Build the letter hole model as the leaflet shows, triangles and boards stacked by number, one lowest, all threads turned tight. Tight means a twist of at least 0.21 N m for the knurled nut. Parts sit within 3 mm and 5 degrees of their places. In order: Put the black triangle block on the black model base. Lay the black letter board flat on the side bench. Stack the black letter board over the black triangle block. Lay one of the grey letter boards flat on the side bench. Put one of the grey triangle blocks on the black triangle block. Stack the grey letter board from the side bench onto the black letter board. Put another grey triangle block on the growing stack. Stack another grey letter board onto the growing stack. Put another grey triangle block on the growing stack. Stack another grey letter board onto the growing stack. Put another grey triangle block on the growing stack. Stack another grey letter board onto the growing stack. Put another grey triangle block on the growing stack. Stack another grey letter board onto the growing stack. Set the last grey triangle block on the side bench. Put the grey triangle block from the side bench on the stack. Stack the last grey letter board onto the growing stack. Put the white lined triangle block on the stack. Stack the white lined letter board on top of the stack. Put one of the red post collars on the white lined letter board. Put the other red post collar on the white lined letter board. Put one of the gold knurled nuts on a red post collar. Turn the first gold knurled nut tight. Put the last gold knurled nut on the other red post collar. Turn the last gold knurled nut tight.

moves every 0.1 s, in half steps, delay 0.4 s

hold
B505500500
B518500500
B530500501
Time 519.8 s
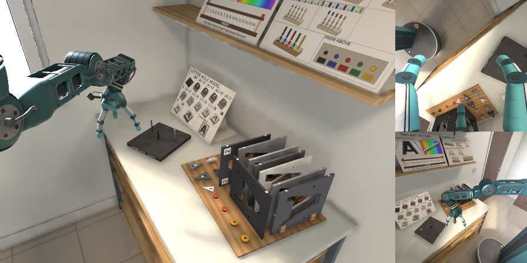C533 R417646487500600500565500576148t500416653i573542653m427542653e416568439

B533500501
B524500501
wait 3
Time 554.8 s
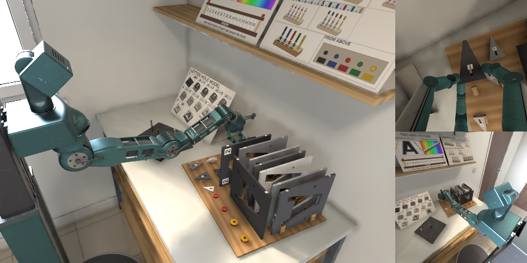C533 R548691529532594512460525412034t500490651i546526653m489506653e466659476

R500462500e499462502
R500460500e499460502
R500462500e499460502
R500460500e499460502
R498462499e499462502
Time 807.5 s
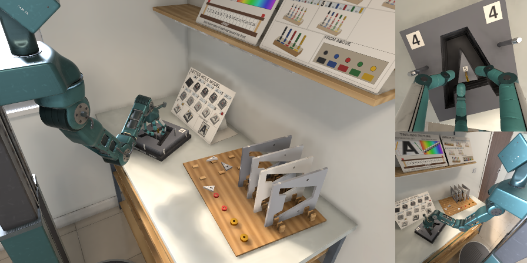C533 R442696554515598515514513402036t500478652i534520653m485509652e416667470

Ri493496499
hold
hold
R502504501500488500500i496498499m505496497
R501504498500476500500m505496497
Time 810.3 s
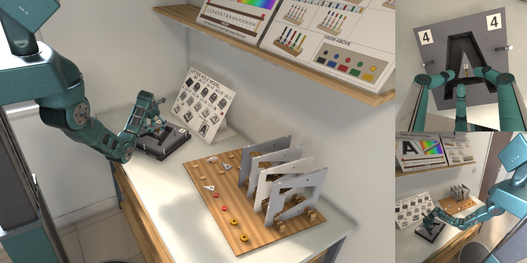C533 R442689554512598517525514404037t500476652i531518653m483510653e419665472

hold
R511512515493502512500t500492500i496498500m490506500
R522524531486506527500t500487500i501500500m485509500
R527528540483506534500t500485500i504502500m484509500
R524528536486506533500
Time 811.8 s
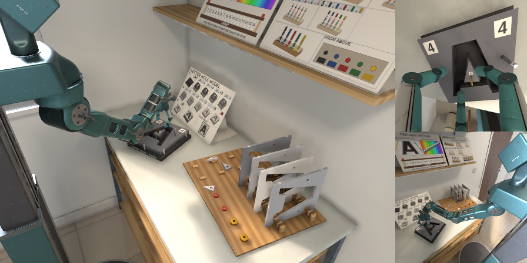C533 R447688562489599504518506402064t500460652i535520653m466520653e429651485

R500518500
R500514500
R500512500
R496508500
R493502501
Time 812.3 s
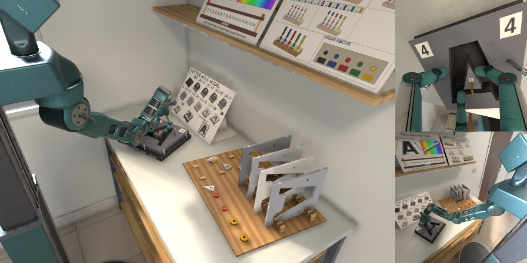C533 R446695562488599505517507402064t500460652i535520653m466520653e428653483

R492500503
hold
R497500501
hold
hold
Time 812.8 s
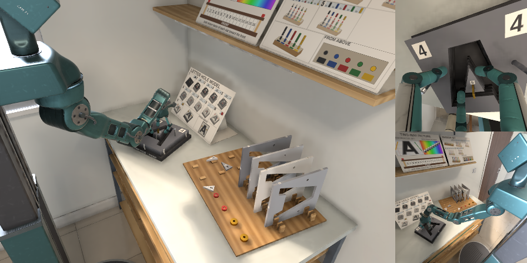C533 R445697562488599505517507402064t500460652i535520653m466520653e428653483

hold
R503496499
R505490498
R507468499
R505446498
R503434499
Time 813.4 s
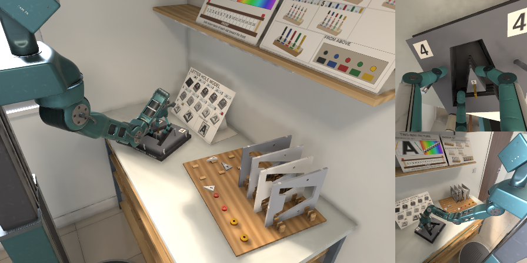C533 R445697562488599505517507402064t500460652i535520653m466520653e428653483

R501436498
R500460500
R500488500
hold
R500500500
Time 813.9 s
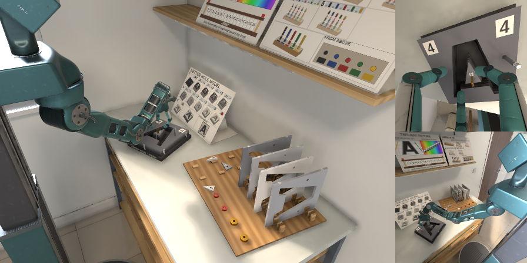C533 R446687562488599505517507402064t500460652i535520653m466520653e429651484

R504498500t500503500i497498500m503498500
R523492492500504500500t500508500i493496500m507496500
R549486482501508498500t500512500i489494500m511494500
R581478467502514496500t500512500i489494500m511494500
R602474454502518496500t500503499i496497499m504497499
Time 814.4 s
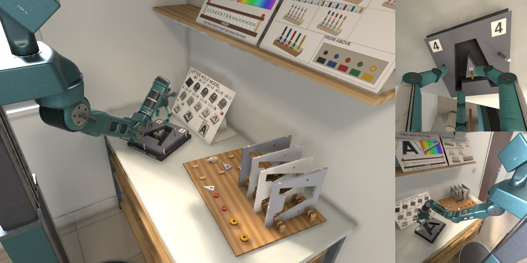C533 R446682562488599505517507402063t500460652i535520653m466520653e430650486

R610474445502520496500t500514495i482490492m518490492
R610476440502520496500t500504500i496498500m503498500
R607476437502522494500t500509497i488493495m512493495
R603474435503522493500t500496503i505503504m495503504
R602474433503522493500t500503500i496498499m504498499
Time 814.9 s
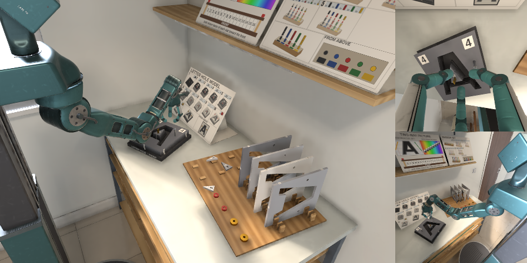C533 R465677554491599507505508400037t500473652i523513652m477513652e437649483

R601474430503522493500t500497502i506504503m494504503
R599472425504522491500t500498501
R597470424505522489500i505503502
R594470422505524489500
R592468422505524489500
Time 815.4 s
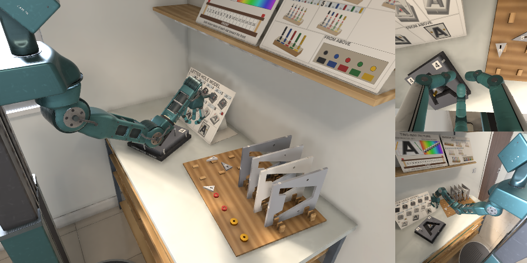C533 R497670535499599512484512402020t500480651i515509650m485509650e452646472

R589468418505522487500
R588468416506522485500
R584466414506522485500
R582464413504522484500
R579464410504522484500
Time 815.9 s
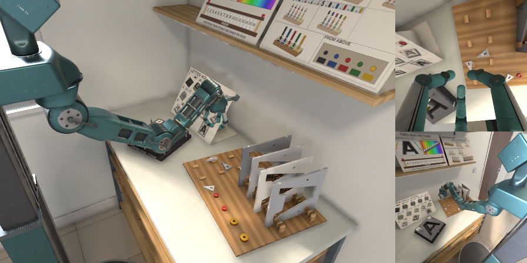C533 R521662517510598516466518408029t500477652i520511652m481511652e460645464

R573468409504522484500
R563472418504518484500
R551476430504516486500
R536484446501514492500
R523490460501510494500
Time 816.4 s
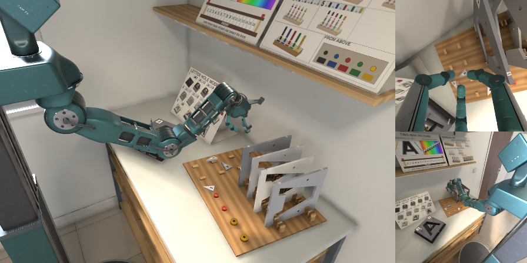C533 R544653493527595517452529417029t500477652i520511652m481511652e468642452

R513496479
hold
R500500500
hold
R500502500
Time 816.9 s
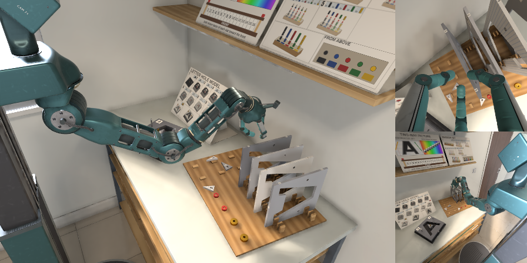C533 R555648478537591516445535425029t500477652i520511652m481511652e472640443

R506514502498500499500
R509528504
R511536505
R511536505
R509534504
R506532502
R502528501
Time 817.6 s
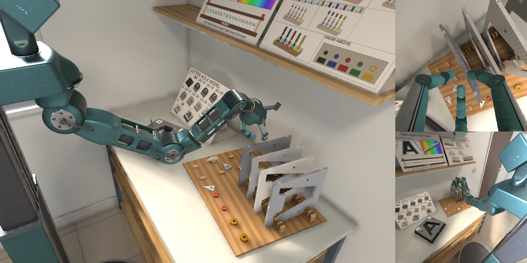C533 R556651478538591515445535424029t500477652i520511652m481511652e472641443

R500520500
R500518500
R503516499
R502510501
R500504500
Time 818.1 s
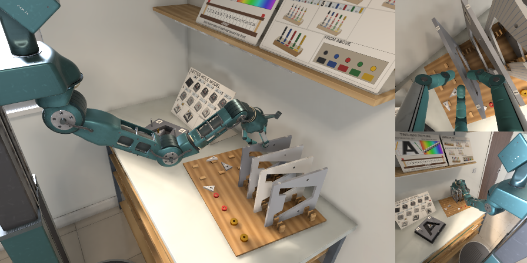C533 R558660479538591515445535424029t500477652i520511652m481511652e470643443

hold
hold
Rt500503500i498499500m502499500
Rt500505500i496498500m503498500
Rt500505500m504498500
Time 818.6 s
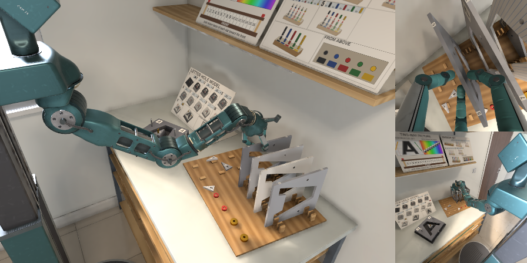C533 R559663479538591515445535424029t500477652i520511652m481511652e469645443

Rt500505500i496498500m504498500
Rt500505500i496498500m504498500
Rt500505500i496498500m504498500
Rt500505500i496497500m504498500
Rt500505500i499500500m504498500
Rt500506499m504498500
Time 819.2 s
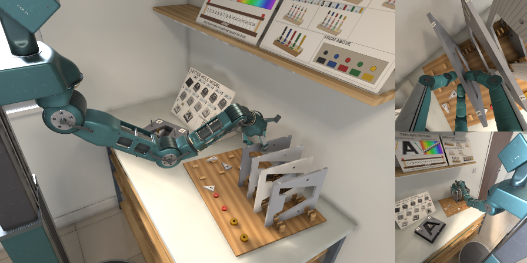C533 R559663479538591515445535424018t500484652i516509653m485509652e469645443

Rt500506499m504498500
R500500500t500506500m504497500
Rt500501500m504497500
Rm505497500
Rt500508495i489493494m509495494
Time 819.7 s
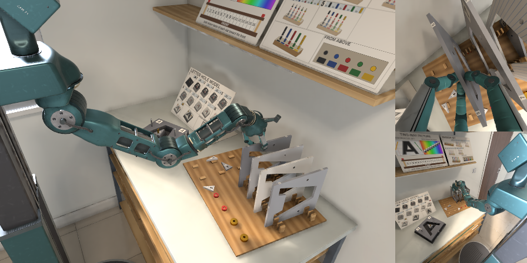C533 R559663479538591515445535424009t500490653i515509653m490506652e469645443

Rt500522487i473485482m523487481
Rt500532477i462478467m534480465
Rt500533475i460477463m536479462
hold
hold
R500488500
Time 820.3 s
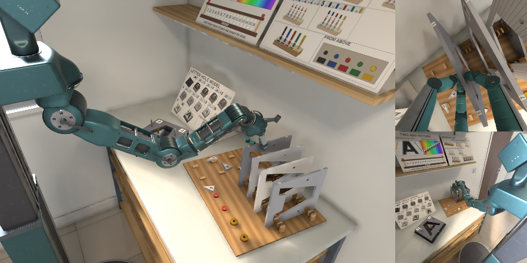C533 R559663479538591515445535424003t500493652i514508653m494503652e469645443

R500476500
R500456500
R500442500
R498456499
hold
R500498500
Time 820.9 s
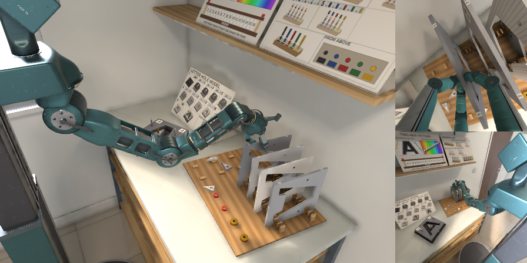C533 R559660479538592515445535424002t500495652i513508652m495503651e470643443

hold
R500496500
R498478499
R497460503
R487464510504498506500
